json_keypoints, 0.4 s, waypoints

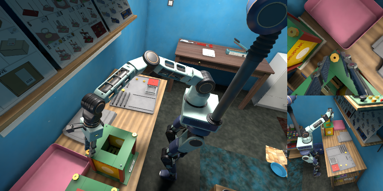R 507 509 243, 12 22 -97, 84 -55 -2, 33. Base. Camera 209 768 928, 16 -71 -68, -96 -28 7
{"arm": {"points": [491.9, 482.8, 359.5, 484.5, 523.5, 243.7, 529.1, 494.1, 242.9]}, "base": [0.0, 0.0, 0.000]}

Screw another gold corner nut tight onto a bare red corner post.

{"arm": {"points": [504.9, 501.3, 360.9, 488.3, 528.4, 242.2, 533.1, 499.3, 241.3]}, "base": [0.0, -0.1, 0.000]}
